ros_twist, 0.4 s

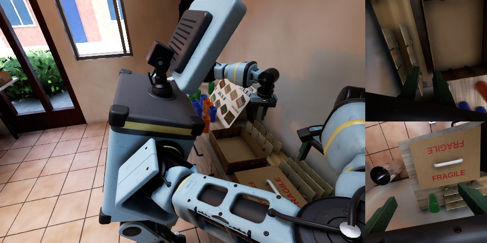R 448 -302 298, 1 1 -100, 1 100 1, 110. L 552 118 201, -1 0 -100, -90 43 0, 26. Base. Camera 33 -536 689, 16 82 -56, 98 -21 -3

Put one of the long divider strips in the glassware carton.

right_twist: {linear: {x: 0.000, y: 0.000, z: 0.000}, angular: {x: 0.00, y: 0.00, z: 0.00}}
right_gripper: {position: 0.110}
left_twist: {linear: {x: 0.077, y: 0.042, z: -0.078}, angular: {x: 0.01, y: 0.00, z: 0.71}}
left_gripper: {position: 0.026}
cmd_vel: {linear: {x: 0.000, y: 0.000}, angular: {z: 0.000}}
